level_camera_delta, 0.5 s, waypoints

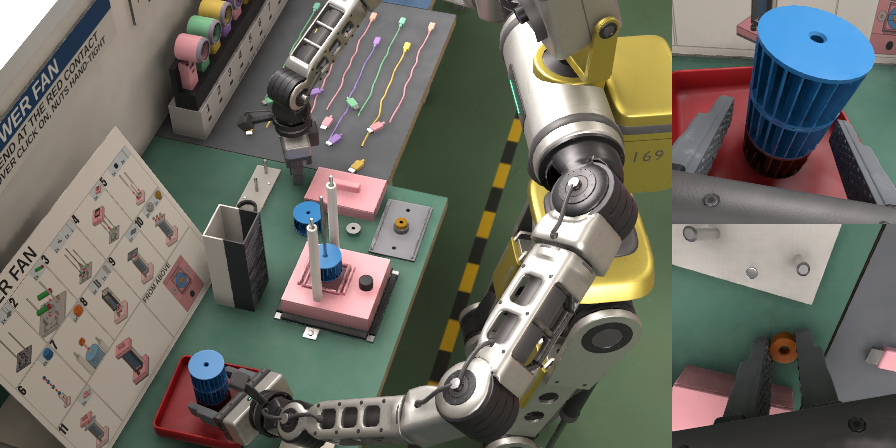R -129 1446 1435, 0 100 0, -20 0 98, 19. L -243 1416 932, -71 42 56, 62 0 78, 73. Base. Camera 1459, -3 74 67, 100 4 0

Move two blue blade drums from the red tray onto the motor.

R500503500500500500481 L500465500500500500500
